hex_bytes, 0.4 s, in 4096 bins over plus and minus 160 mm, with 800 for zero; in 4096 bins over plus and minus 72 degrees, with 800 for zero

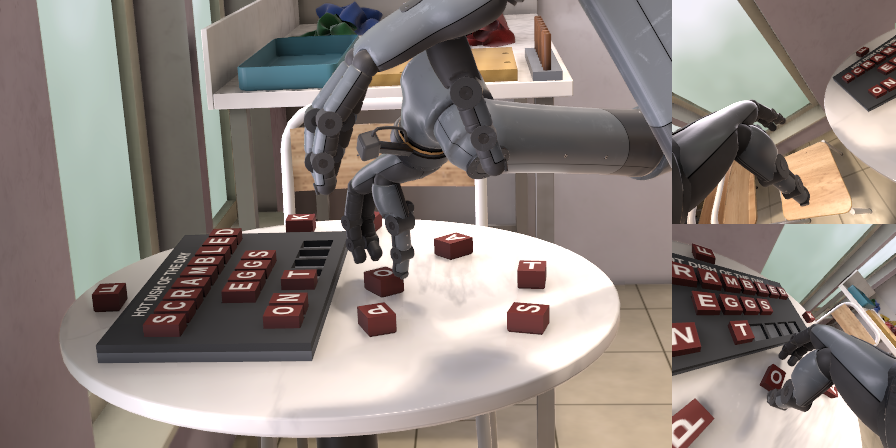R 29 379 1161, 0 100 1, -50 -1 87, 51, tips 17 13 124, 27 80 125, 6 81 125, -13 40 66. L 41 184 773, 0 100 0, 100 0 0, 96, tips 17 13 122, 29 -106 123, 6 -107 125, -18 -107 121. Base. Camera 419, -2 28 96, 100 6 0

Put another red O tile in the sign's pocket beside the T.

80F8018B2800800800A5F80084A8017F97AA80080079A800800800800800800800800800800000800800800800800800800800800800800800800800800
